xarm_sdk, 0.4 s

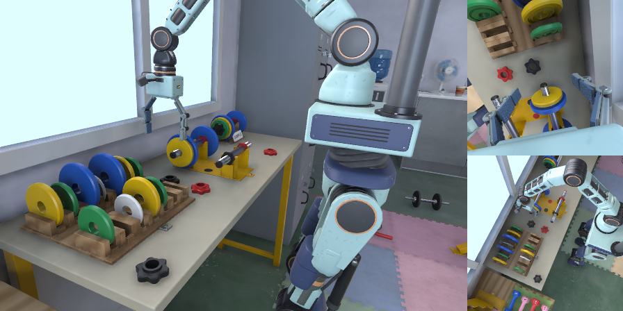R 543 65 140, 2 0 -100, 100 -4 2, 121. Base. Camera 25 828 377, 33 -89 -31, -93 -36 5
arm.set_servo_cartesian([542.7, 64.9, 140.0, 178.9, -0.3, 87.7])
arm.set_gripper_position(744)
base.move(0.0, 0.0, 0.0)

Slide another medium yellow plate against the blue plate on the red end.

arm.set_servo_cartesian([566.0, 165.9, 145.3, 176.2, 0.1, 87.6])
base.move(-0.1, 0.0, 0.0)
